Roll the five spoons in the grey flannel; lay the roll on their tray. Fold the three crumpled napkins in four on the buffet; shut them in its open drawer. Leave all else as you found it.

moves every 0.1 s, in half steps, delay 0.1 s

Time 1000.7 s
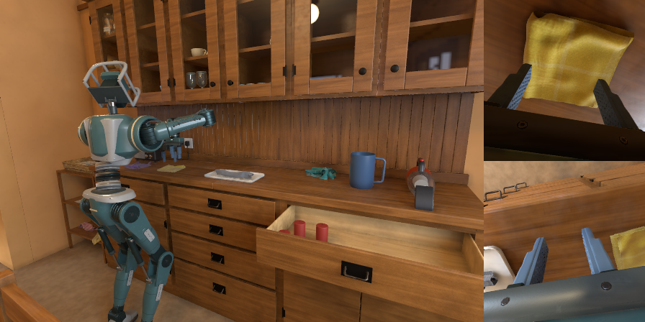C511 R395568654500600500411500546044e451505608 L368585708501600499594499467080e292525706

R548490448500506500500 L510522489
R548492446498508499500e524498425 L502528496
R544492448498506499500 L500530500
R539494454498506499500 L497528501
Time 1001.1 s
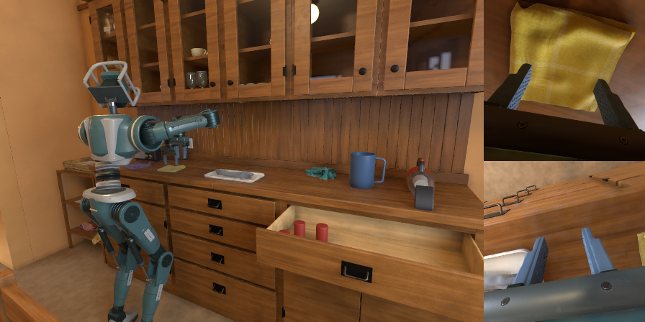C511 R405566642499600500414500550044e458506591 L370590706500600499594500467080e295528706

R532494463 L500522500
R526496471500504500500 L500516500
R517496479 L500512500
R511498488 L500508500
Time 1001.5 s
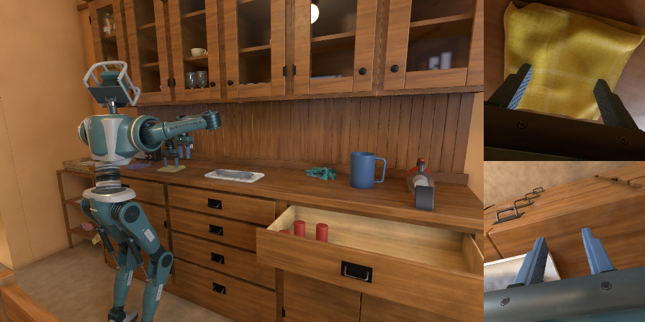C511 R412565634499600500415499553044e461508578 L370594706500600499594500467080e295530705

hold
R503500499
L500500500
hold
hold
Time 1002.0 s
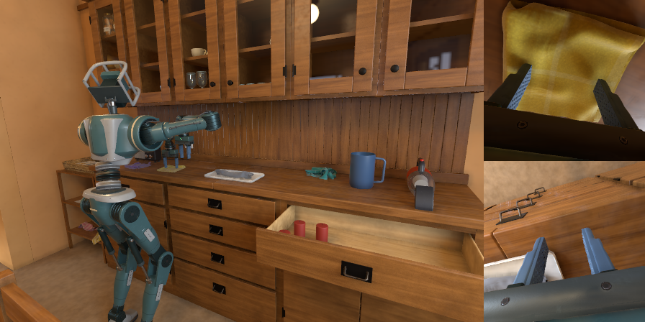C511 R413564633500600500415500553044e461508575 L370595706500600499594500467080e295531705

hold
L500502500
L500504500
hold
L500502500
L500502500
L500504500
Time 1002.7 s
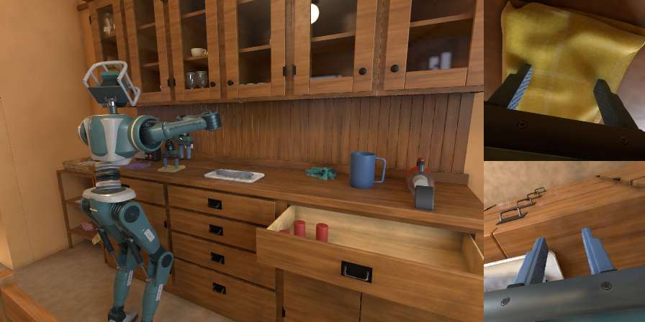C511 R413564633500600500415500553044e461508575 L370596706500600499594500467080e295531705

hold
L499502502
L497502501
L494504504
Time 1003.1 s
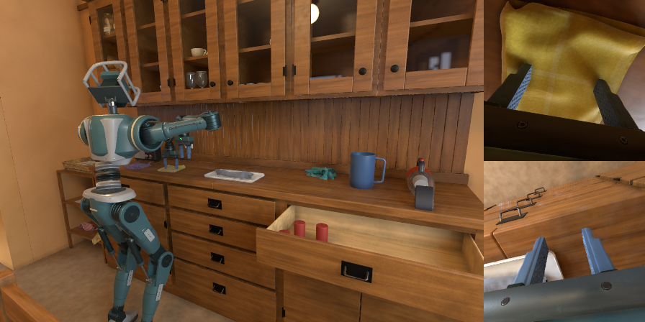C511 R413564633500600500415500553044e461508575 L370596706500600499594500467080e295531705

L493504505500502500500
L490502506
L485502508500502500500
L482504509500502500500
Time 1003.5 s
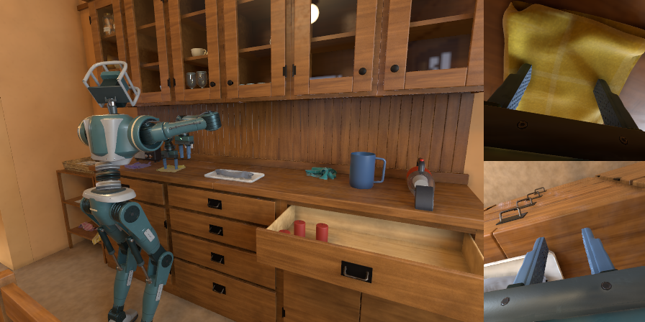C511 R413564633500600500415500553044e461508575 L368597707500600499594500466080e294531705

L481504511500504500500
L478502513
L477502515500504500500
L475504514
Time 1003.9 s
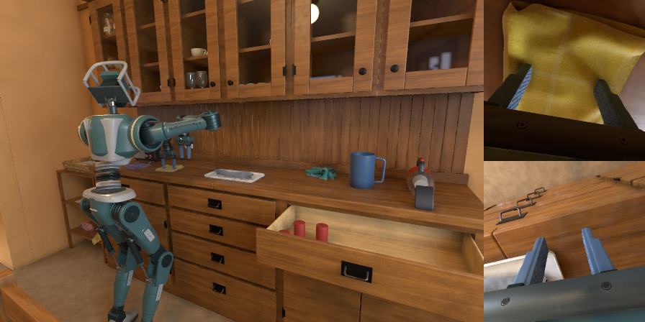C511 R413564633499600500415500553044e461508575 L364597709500600500593500464080e290531706

L472504515499504502500
L471502517499504502500
L470502519500504500500
L469504518500504500500
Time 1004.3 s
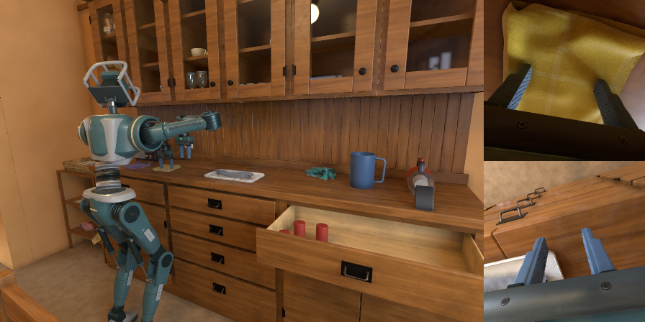C511 R413564633499600500415500553044e461508575 L359597713500600499592500461080e285531706

L469502518500504500500
L469502518500504500500
L469502518500506500500
L469502518
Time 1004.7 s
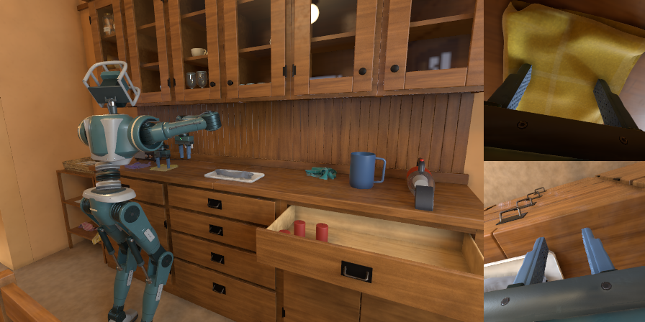C511 R413564633499600500415500553044e461508575 L352597716500600500591500458080e279531706

L470502519499504502500
L471502517500504500500
L472502515500504500500
L475502514500504500500
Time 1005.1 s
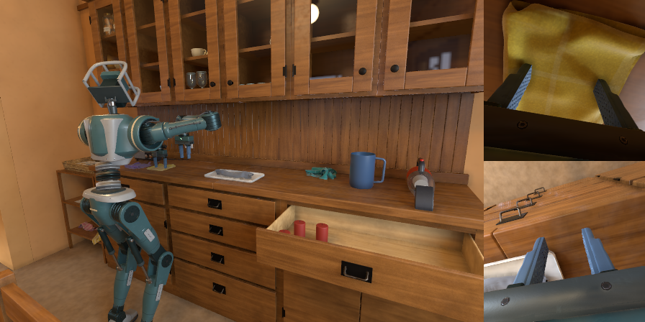C511 R413564633499600500415500553044e461508575 L346597720500600500589500455080e273531705

L477502515500504500500
L478502513
L480502512500502500500
L484502510500504500500
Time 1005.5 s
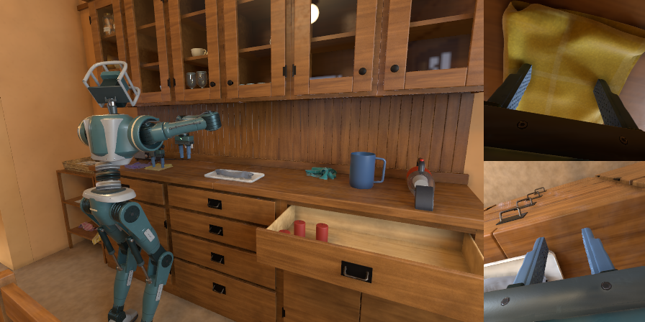C511 R413564633499600500415500553044e461508575 L341597723500600500588500453080e269530704

L484502510
L487502507
L490502506
L494502504500502500500
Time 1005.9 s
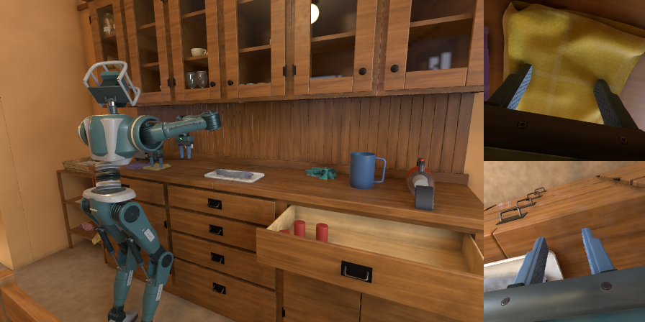C511 R413564633500600500415500553044e461508575 L337597725500600500587500451080e266530704

L496502503
hold
hold
hold
R502500501500504500504 L500498500500500500490
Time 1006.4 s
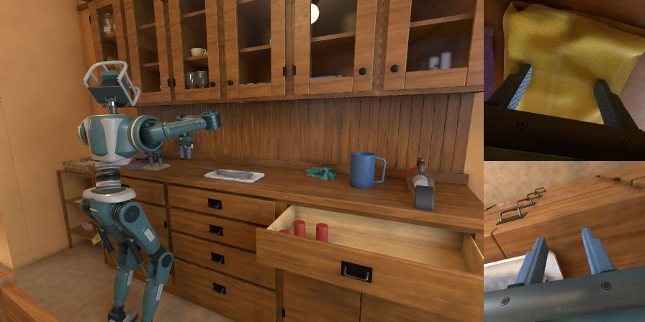C511 R413564633500600500415500553044e461508575 L336597726500600500587500451080e266530703

R505500503500508500500 L500490500500500500490
R512500504501512498500 L502476501500500500490
R517502502501516498500 L502464501500500500490
R519502503500518500500 L500458500
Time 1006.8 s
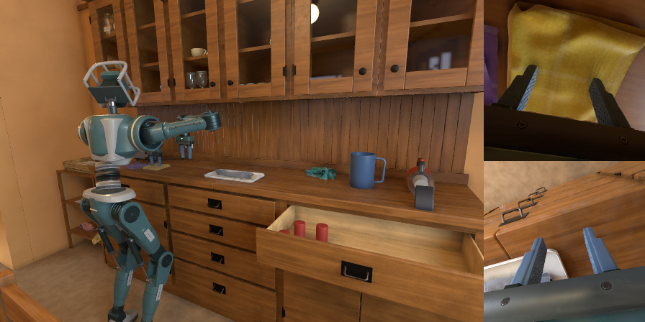C511 R415564634500600500419500559048e461508575 L336594726500600499587500450063e265529703

R519500503500520500504 L500458500500498500496
R516500504500518500500 L499470497500490500500
R515500505500518500500 L497482496500482500500
R514502507498522499500 L496488496500474500500
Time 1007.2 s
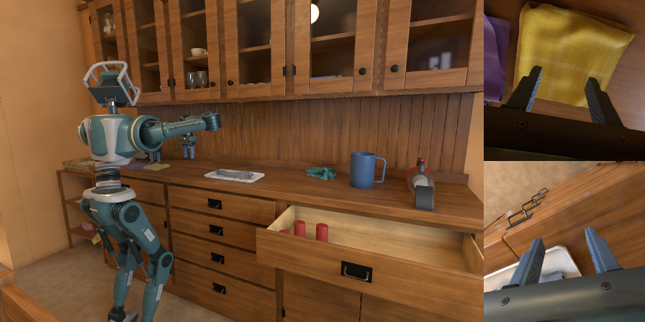C511 R418564634500600500428500570052e461509573 L336586725500600500589500455056e265527703

R515502510500524500500 L495492493500466500500
R517502511500524500500 L495492493500464500500
R518500509500524500500e499494497 L492492494499464502500
R517500511500524500500 L492492494499464502500
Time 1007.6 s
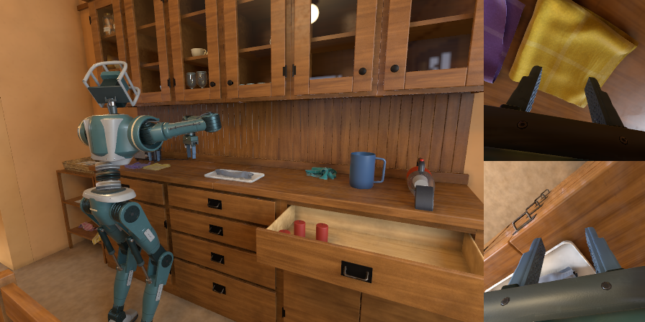C511 R422565636500600499442500581052e461510573 L335584724500600500598500478056e263526703

R517500511500524500500 L495492493500464500500
R517502511501526498500 L495492493500462500500
R518500509501526498500 L493492492500464500500e490494497
R518500509500524500500 L493492492500464500500e490492497
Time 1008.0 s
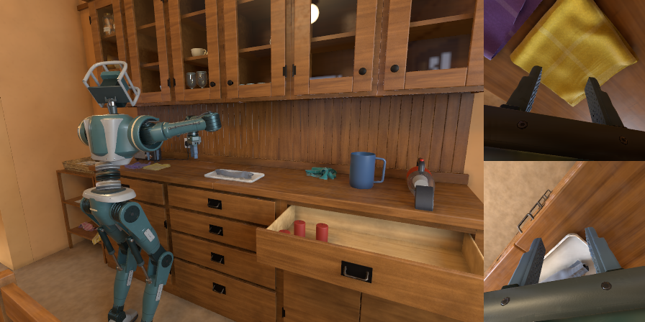C511 R426565639501600500458501591052e461509573 L333582723500600500600500506056e261526703

R517500511500524500500 L492490494500464500500e490490497
R517502511500526500500 L494490495500464500500e490492497
R517502511500526500500 L495492493500464500500e495500497
R518500509500524500500 L493492492500462500500e495502497
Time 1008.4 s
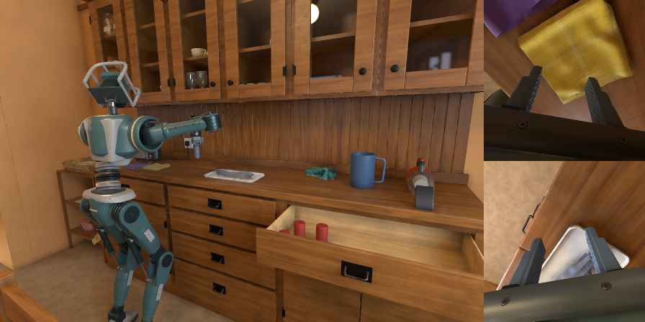C511 R430565641500600499476501597052e461510573 L332580721500600500595500533056e259524702

R518500509502524501500 L492492494500462500500e490494497
R516504508500524500500 L492494494500464500500
R517500511500526500500 L494490495500464500500
R517498511501526498500 L495490493500464500500
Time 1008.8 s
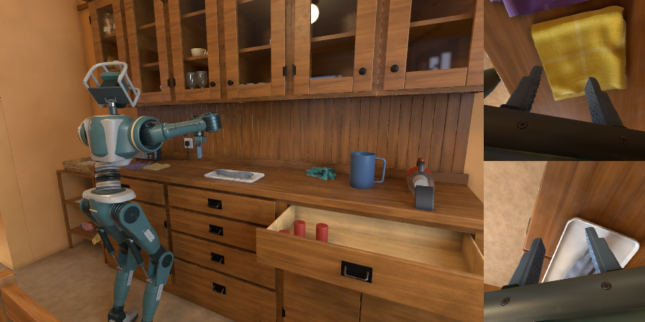C511 R433566643500600499495501600052e461510573 L330578720500600501582500558056e258523701

R517502511501524498500 L493492492500464500500
R515502510500524500500e499494506 L493492492500464500500
R515502510500524500500e500490500 L494492495498464499500
R513500509500524500500e500496504 L495494493498464499500
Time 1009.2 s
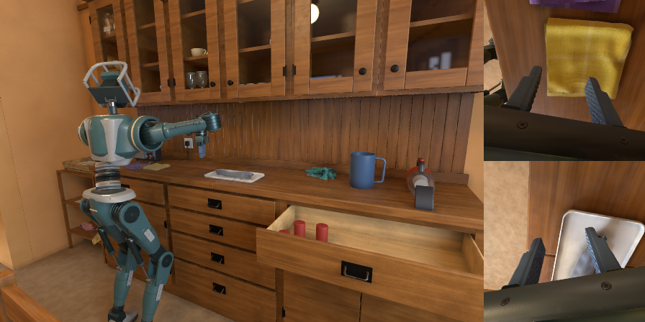C511 R437566645500600500514500599052e461509574 L329576718500600501563500578056e256523701

R513500509500526500500e500500504 L496496491500464500500
R513502509500526500500 L498498490500464500500
R511502510502524501500 L498498490499464502500
R511500510502524501500 L496496489499464502500
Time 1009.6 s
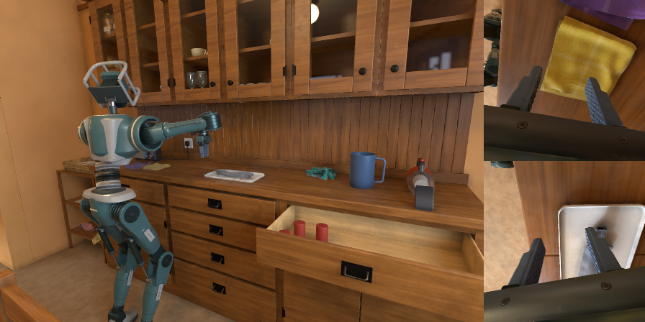C511 R440566647500600499533500595052e461509575 L328576716500600500539500592056e255522700

R512500508500526500500 L496496489500464500500
R512502508500526500500 L497496492500464500500
R512502508500524500500 L497498492500464500500
R512502508500526500500 L496498489500462500500
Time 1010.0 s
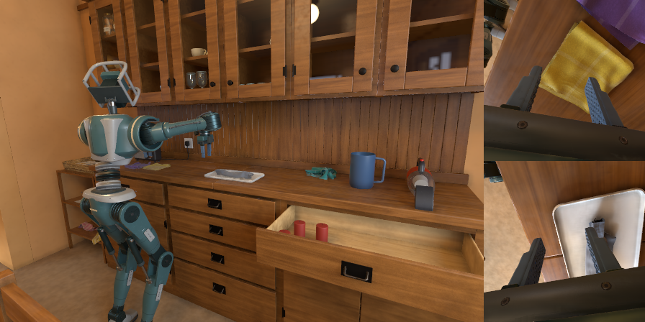C511 R442566649500600500550500587052e461509576 L327575714499600500513500599056e254522700

R512500508500526500500 L496498491500462500500
R511500510501524498500 L497496492500464500500
R511500510501524498500 L498496490500464500500
R511502510500526500500 L496496489500464500500
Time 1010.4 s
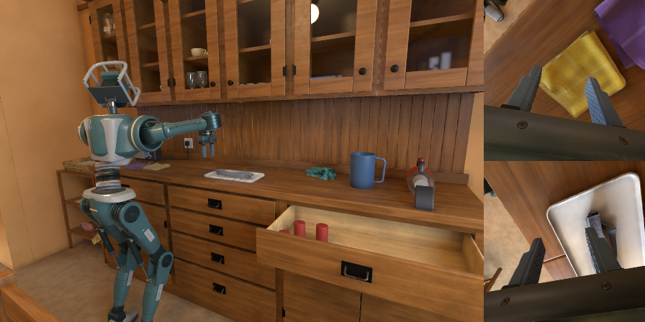C511 R445566651501600500565500576052e461509577 L327574712499600500485500599056e253522700

R512502508500526500500 L496496491500464500500
R512500508500526500500 L497498492498464499500
R512500508500524500500 L498498490498464499500
R511502510500524500500 L496496489500464500500
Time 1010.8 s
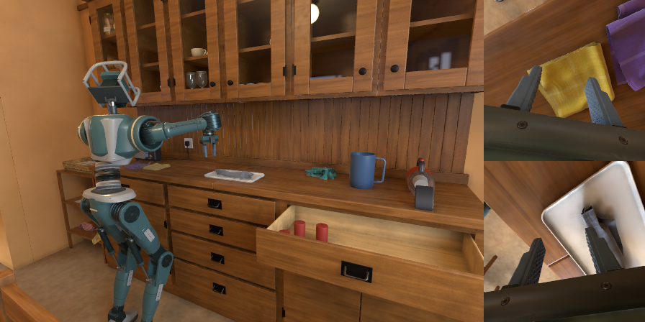C511 R447567653500600500579500561052e461509579 L326573710500600500458500591056e252523699

R511502510500526500500e498492508 L496496489500464500500e494492499
R512500508500524500500 L497496492500466500500
R510500507500522500500 L497498492500468500500
R508502506500516500500 L498498495500476500500
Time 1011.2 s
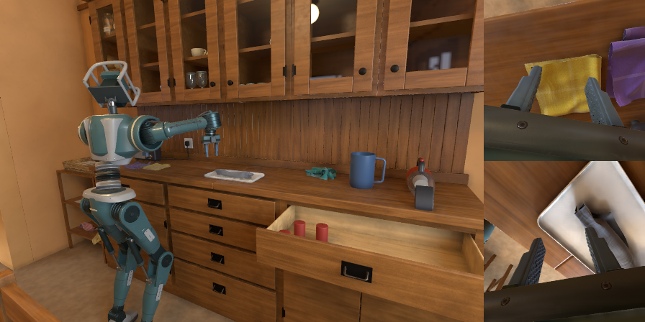C511 R450567654500600500589500546052e461508580 L325573708499600500436500577056e251522699

R504500504500510500500 L499498497500484500500
L499500497
R500500500
hold
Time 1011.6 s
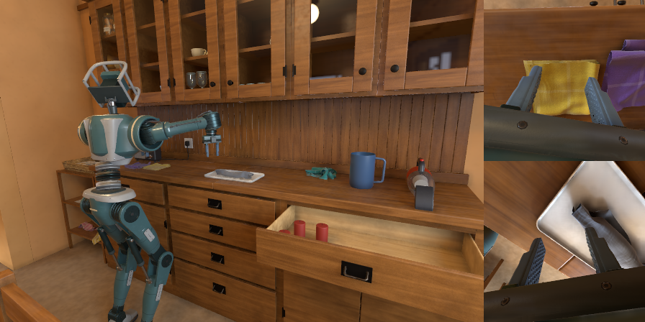C511 R451567655500600499592500540052e461508581 L325572707499600500428500570056e251522698

hold
B500499500
B500496500
B499493501
B498489502
B498486503
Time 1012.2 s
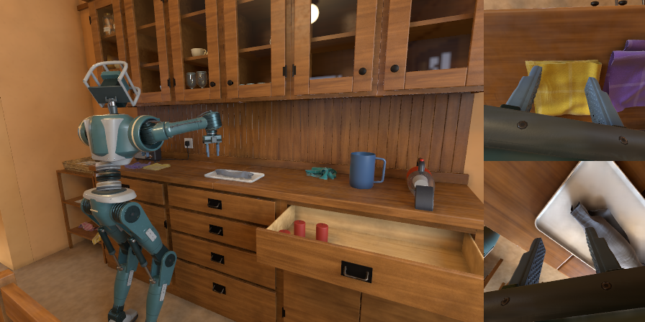C511 R452567654500600499592500540052e462508580 L326573707500600500428500570056e252522697

B498483503
B498479504
B497476504
B497473505
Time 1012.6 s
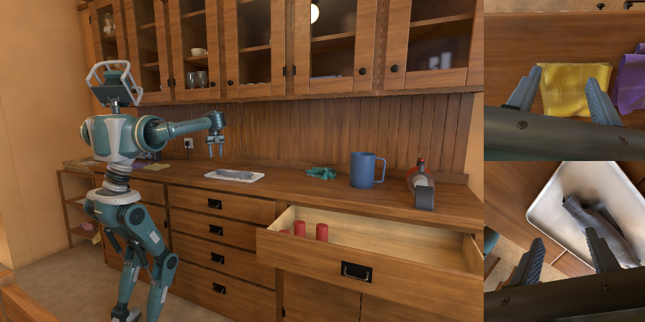C511 R457567651500600499591500541052e468508577 L331573702500600500428500569056e257522692

B496471505
B496468506
B496467506
B496465506
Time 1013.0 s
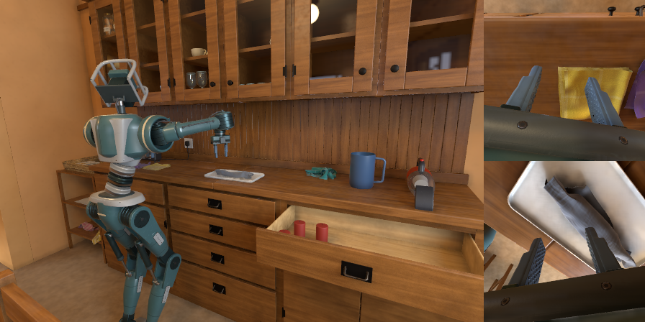C511 R466567646500600499591500542052e478508572 L339573694500600500427500568056e265522684

B496463506
B496462507
B495462507
B495462507
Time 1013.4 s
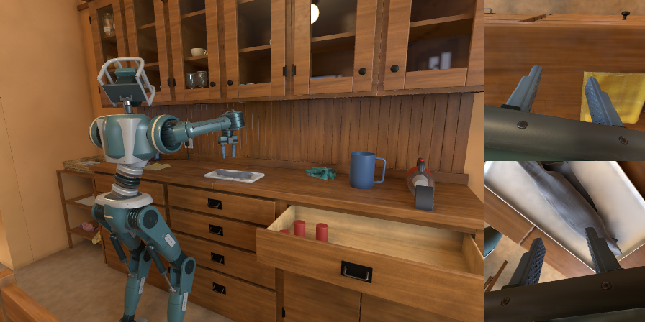C511 R478567639500600500590500544052e492508565 L350572685499600500425500567056e277522673

B495461507
B496461507
B496462507
B496463506
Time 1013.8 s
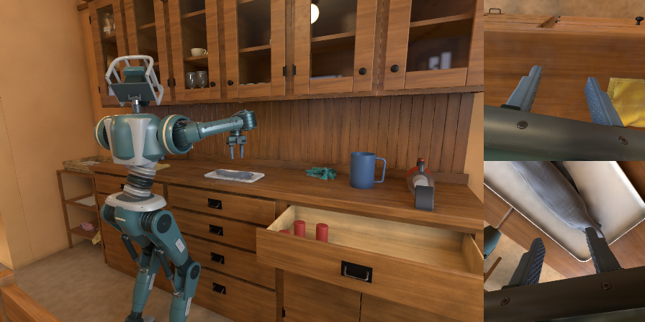C511 R491567632500600500589500546052e506508559 L362572675500600500424500565056e288522662

B495465506
B496467506
B496469506
B497470505
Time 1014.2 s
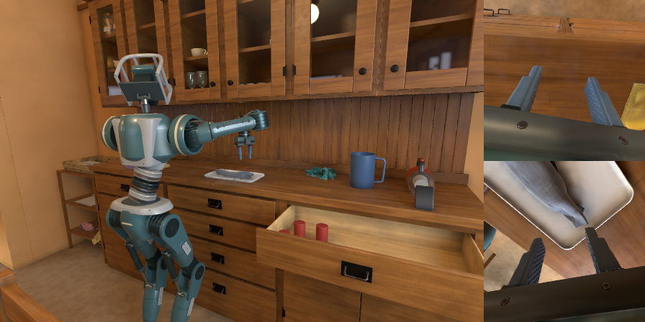C511 R502567626500600500588500548052e519508553 L373572667499600500423499563056e300522652

B497473505
B497476504
B497479504
B498482503
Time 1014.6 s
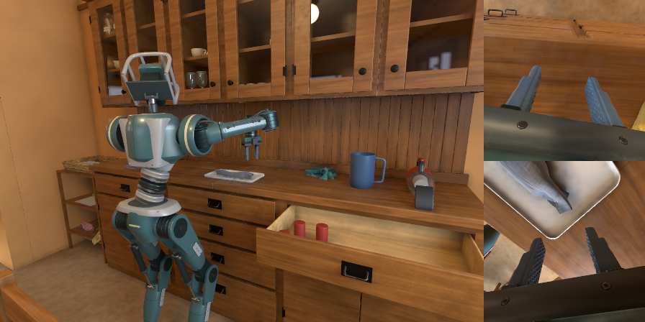C511 R512567621500600500587500549052e529508548 L381572660499600500422499562056e308522644

B498485503
B499489502
B499493501
hold
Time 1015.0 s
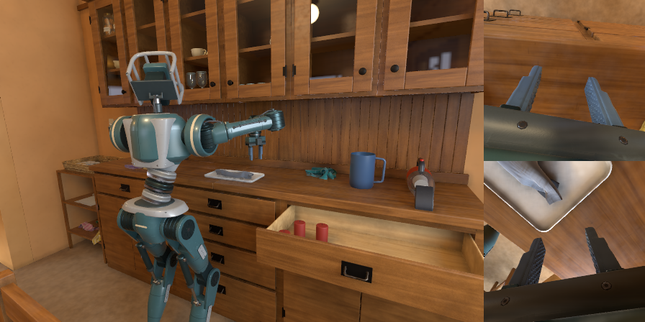C511 R517567619500600500587500550052e535508546 L386572657499600500421499562056e313522640

B500497502
B500493506
B499486511
B499480515
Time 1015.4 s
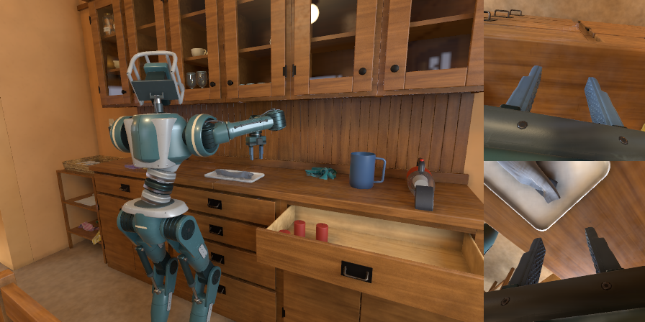C511 R518567619500600499586500550052e536508546 L387573656500600500421500561056e314522638

B499474520
B500470523
B500467525
B499465527
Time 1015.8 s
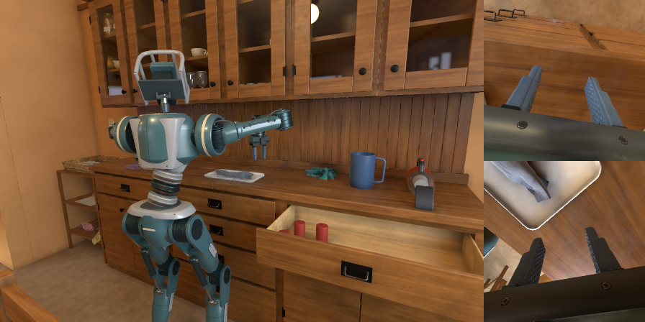C511 R523567621500600500583500555052e545508549 L390572650500600500417500556056e318522629

B499465527
B499468525
B500471523
B500475520
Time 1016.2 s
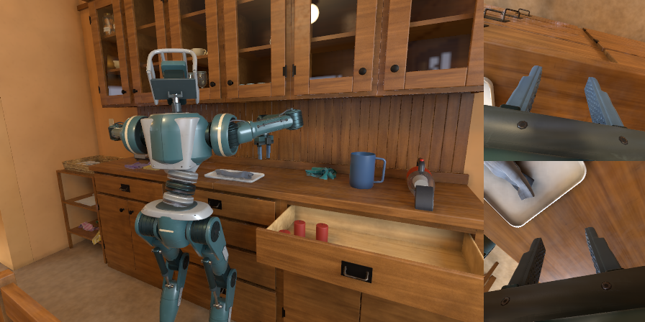C511 R530567624500600500579500562052e558508555 L395572643499600500413500550056e325522616

B500480516
B499487510
B499493505
hold
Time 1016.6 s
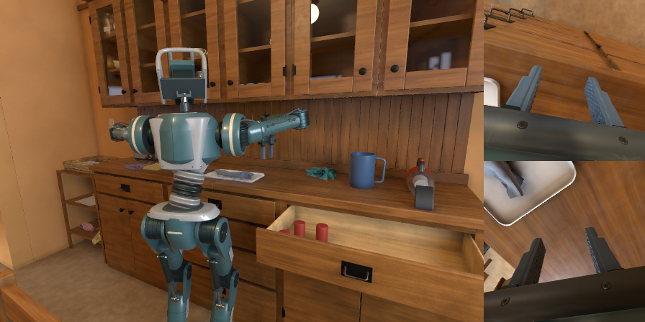C511 R534567626500600500576500565052e565508559 L398572639499600500411499545056e330522608

hold
R500500500500500500496
R507500499
R517502497
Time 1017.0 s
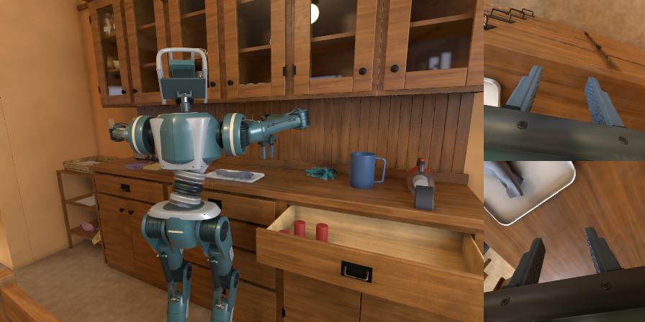C511 R534567626500600500575500566049e565508559 L398572638500600500411500545056e330522608

R527504496
R538506495
R552506495
R562508493
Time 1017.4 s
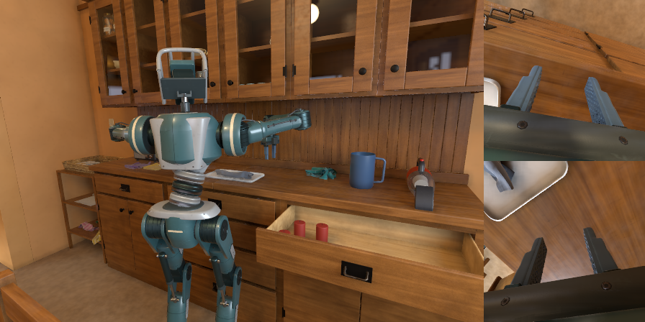C511 R539568625500600500575500566048e567509556 L398572638500600500411500545056e330522608

R574510490
R587512488
R596512488
R600512488
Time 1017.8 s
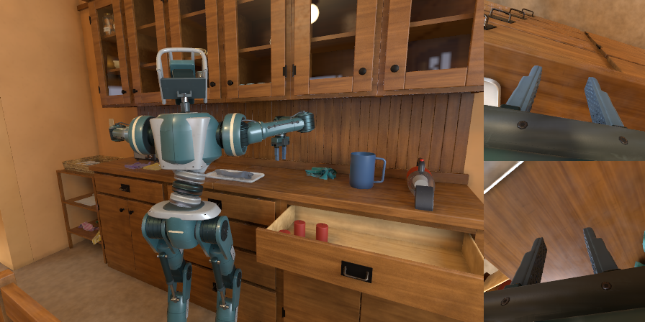C511 R555570623500600500575500566048e569512550 L398572638500600500411500545056e330522608

R600512488e505504480
R598514487500502500500e504504488
R598512489e501504494
R590512489
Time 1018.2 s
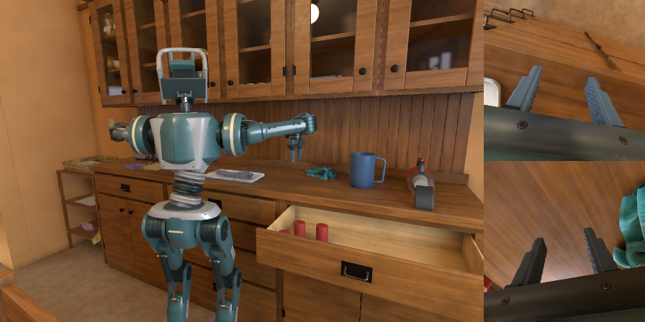C511 R577572620500600499576501565048e571514546 L398572638500600500411500545056e330522608

R581510491
R567510491
R555506494
R543506495
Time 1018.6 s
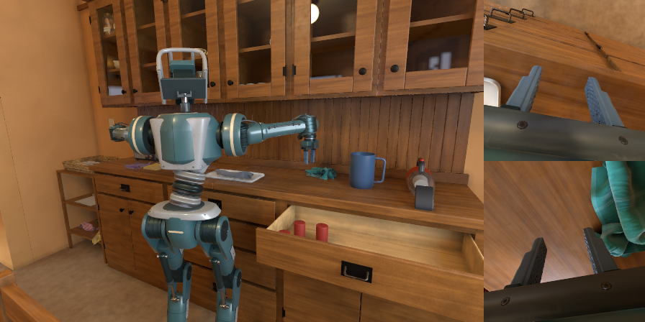C511 R595575618500600499576501565048e570515547 L398572638500600500411500545056e330522608

R531504496
R519502498
R509500500
R503500499502500501500
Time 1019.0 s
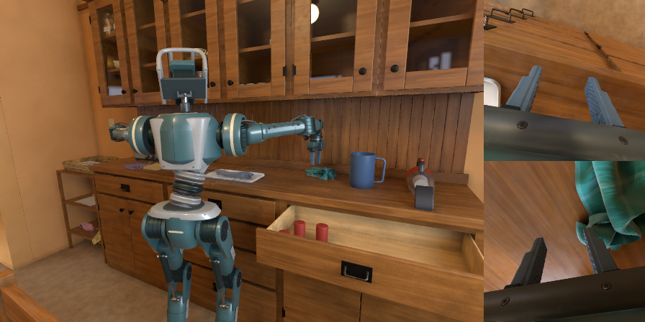C511 R602576617500600499576500565048e570516549 L398572638499600500411500545056e330522608

hold
hold
R500506500500502500508
R500512496500506500500
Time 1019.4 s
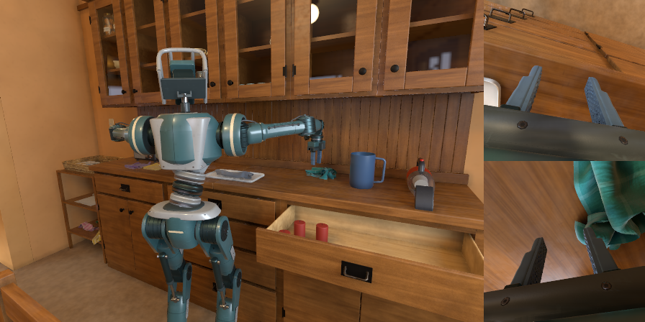C511 R602576617500600500576500565048e570516549 L398572638499600500411500545056e330522608

R500524491500510500500
R499532488501514498500
R498540486501518498500
R499544484500520500500
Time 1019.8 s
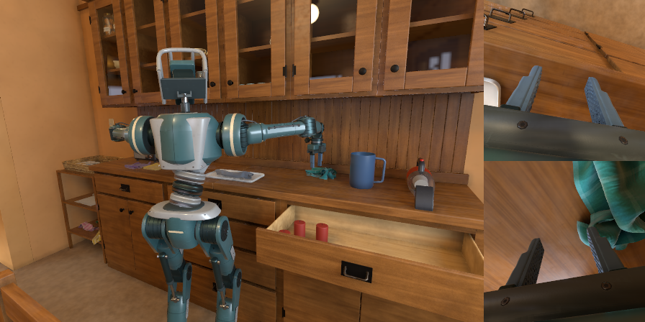C511 R602580615500600500580500560056e570517547 L398572638499600500411500545056e330522608

R499542488500514500500
R501536494500508500500
R502526496500504500500
R501518498500504500500
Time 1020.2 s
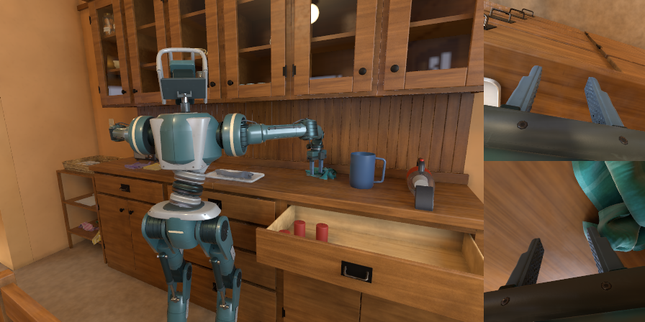C511 R602589613500600500586499551056e571520545 L398572638499600500411500545056e330522608

R500508500
hold
hold
R500504500499500502500
